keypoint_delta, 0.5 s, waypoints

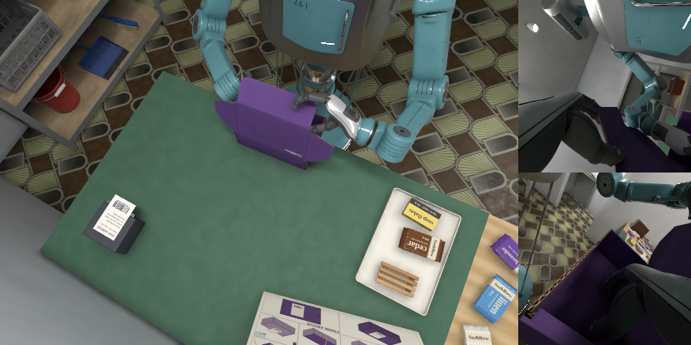R -47 978 461, 0 100 -1, 87 0 -50, 61, tips 15 10 124, 21 86 125, 4 86 125. L 51 746 384, -85 52 11, 38 74 -56, 59, tips 19 -11 125, 20 -85 125, 4 -84 125. Base. Camera 1847, -8 95 31, 100 8 0

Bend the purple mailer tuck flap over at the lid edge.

R497514502497499504505499500t500498500i500500500m500500501 L509546520482474460492486492t489502498i503503500m500500500 B500500500
